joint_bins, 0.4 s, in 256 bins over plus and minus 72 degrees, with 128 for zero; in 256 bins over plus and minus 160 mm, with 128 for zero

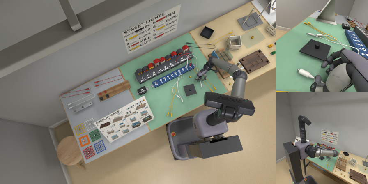R joints 79 37 59 62 -29 -75 -76, 418 -140 32, -59 2 -80, 3 100 0, 11, tips 14 23 90, 14 56 91, 5 36 62, -9 33 55. Torso joints 823. Base. Camera -34 352 1687, 28 3 -96, -21 -97 -9

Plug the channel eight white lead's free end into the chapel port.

127 132 126 137 126 136 128 35 128 128 128 128 128 128 128 128 128 128 128 128 128 128 128 128
